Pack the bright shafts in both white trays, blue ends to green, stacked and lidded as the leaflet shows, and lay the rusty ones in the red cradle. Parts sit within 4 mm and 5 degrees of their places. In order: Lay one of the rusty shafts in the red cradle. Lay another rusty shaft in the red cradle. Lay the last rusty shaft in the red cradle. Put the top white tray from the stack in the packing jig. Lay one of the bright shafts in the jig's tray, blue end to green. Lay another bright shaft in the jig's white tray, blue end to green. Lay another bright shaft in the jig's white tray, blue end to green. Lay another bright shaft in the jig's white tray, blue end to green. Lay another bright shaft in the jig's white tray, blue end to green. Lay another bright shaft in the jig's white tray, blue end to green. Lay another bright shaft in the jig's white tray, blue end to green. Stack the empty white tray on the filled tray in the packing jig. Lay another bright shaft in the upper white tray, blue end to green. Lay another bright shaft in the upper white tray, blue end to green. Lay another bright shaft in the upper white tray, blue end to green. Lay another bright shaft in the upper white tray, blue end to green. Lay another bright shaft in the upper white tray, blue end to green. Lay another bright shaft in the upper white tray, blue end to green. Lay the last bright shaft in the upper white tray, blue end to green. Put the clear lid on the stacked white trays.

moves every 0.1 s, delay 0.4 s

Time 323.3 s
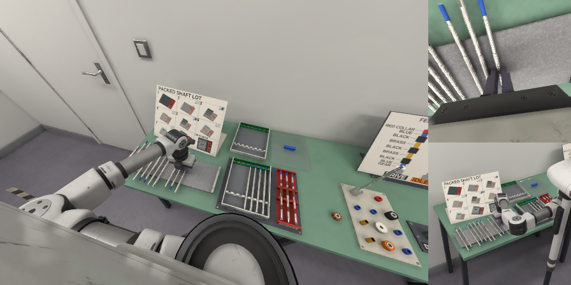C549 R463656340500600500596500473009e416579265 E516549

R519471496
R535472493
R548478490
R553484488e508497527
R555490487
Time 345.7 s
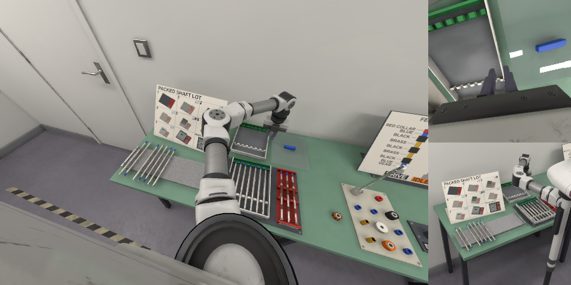C549 R577645384499600499594500466018e503578336 E516549

R500508501
R500516501500501500500
R500522500
R500521500
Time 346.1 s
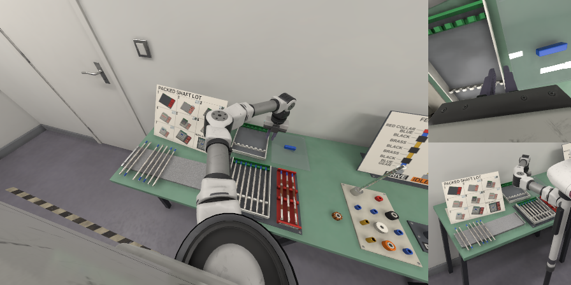C549 R577646385500600500594500466018e502578336 E516549

R500518500
R500514500
R501510500
R500506500
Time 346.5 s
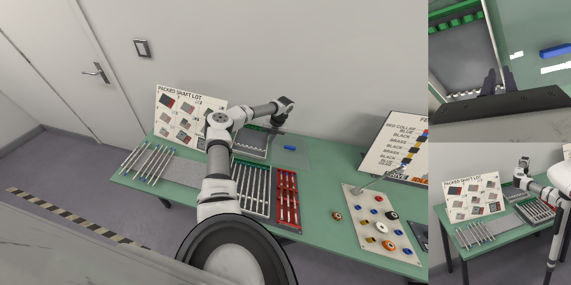C549 R577652385500600500594500465018e503582335 E516549

R500502500
hold
R500500500500500499482
hold
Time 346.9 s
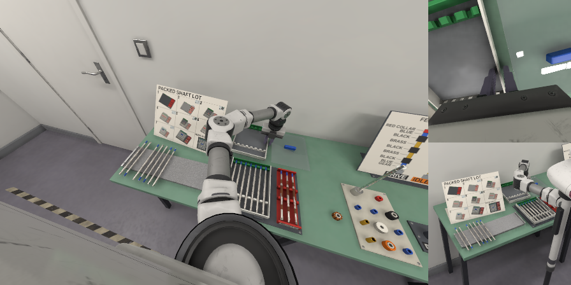C549 R577658385500600500594500465018e504584335 E516549

hold
hold
hold
hold
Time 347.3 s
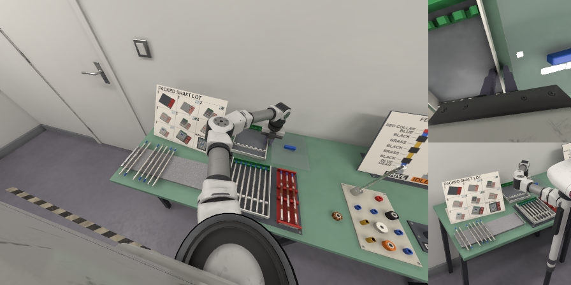C549 R577658385500600500594500465018e503584335 E516549

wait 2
R500492500
R500483500
R500472500
R499467498500500501500e497487501
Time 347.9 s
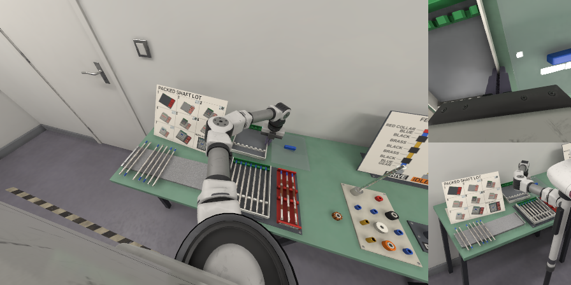C549 R577658385500600500594500466004e503584335 E516549

R497467489
R495472478500499501500
R492480467
R491489460
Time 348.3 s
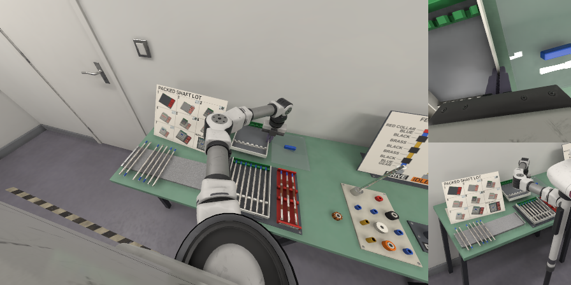C549 R577648385501600500594499465004e502579336 E516549

R490495457500499501500
R490497456
R490498456499499501500
R490499456499499501500
